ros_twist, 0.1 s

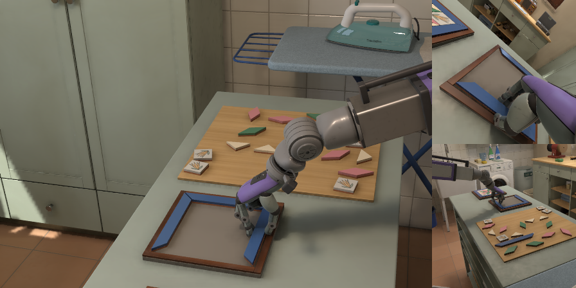R 641 250 28, -12 -1 -99, 99 9 -12, 23, tips 16 28 122, 24 66 123, 6 66 123, -8 29 65, -17 31 57. Base. Camera 285 1260 814, 35 -80 -48, -92 -38 -4

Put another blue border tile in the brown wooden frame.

twist: {linear: {x: 0.000, y: 0.000, z: 0.000}, angular: {x: 0.00, y: 0.00, z: 0.00}}
gripper: {position: 0.024}
thumb: {thumb_x: -0.002, thumb_y: -0.010, thumb_z: 0.002}
index: {index_x: 0.000, index_y: 0.000, index_z: 0.000}
middle: {middle_x: 0.002, middle_y: 0.010, middle_z: -0.004}
ring: {ring_x: 0.000, ring_y: 0.000, ring_z: 0.000}
little: {little_x: 0.000, little_y: 0.000, little_z: 0.000}
cmd_vel: {linear: {x: 0.000, y: 0.000}, angular: {z: 0.00}}
